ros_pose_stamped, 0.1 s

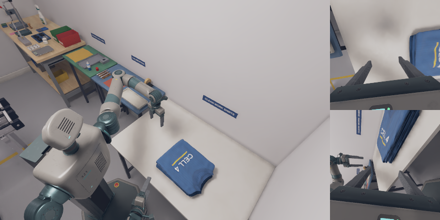R 357 95 151, -8 91 -40, 4 -39 -92, 102. L 237 542 212, 0 0 -100, 91 -42 0, 101. Base. Camera 586 -242 1276, -23 63 -74, 94 34 0
right_pose: {position: {x: 0.3566, y: 0.0951, z: 0.1513}, orientation: {x: -0.835, y: -0.039, z: 0.022, w: 0.549}}
right_gripper: {position: 0.1022}
left_pose: {position: {x: 0.2371, y: 0.5418, z: 0.2118}, orientation: {x: 0.843, y: 0.539, z: 0.001, w: 0.001}}
left_gripper: {position: 0.1011}
base: {forward: 0.0000, left: 0.0000, turn_left: 0.000}

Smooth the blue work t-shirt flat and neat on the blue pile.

right_pose: {position: {x: 0.3548, y: 0.0922, z: 0.1586}, orientation: {x: -0.834, y: -0.039, z: 0.023, w: 0.549}}
left_pose: {position: {x: 0.2370, y: 0.5420, z: 0.2119}, orientation: {x: 0.843, y: 0.539, z: 0.001, w: 0.001}}
base: {forward: 0.0001, left: 0.0000, turn_left: 0.000}
